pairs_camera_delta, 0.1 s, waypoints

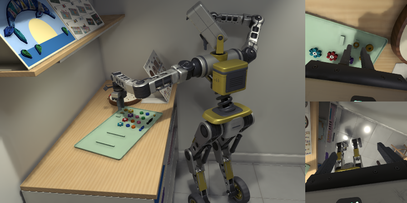R 429 -393 1925, 7 90 44, 91 -24 34, 110. L -201 37 1718, 7 90 44, 41 -43 80, 26. Base. Camera 823, -7 -90 -44

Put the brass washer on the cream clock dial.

R: position x=+0 y=+0 z=+1 | L: position x=+1 y=+11 z=+7 rotation rx=-0.1 ry=-0.4 rz=-0.3 | base forward=+0 left=+0 turn_left=+0.0
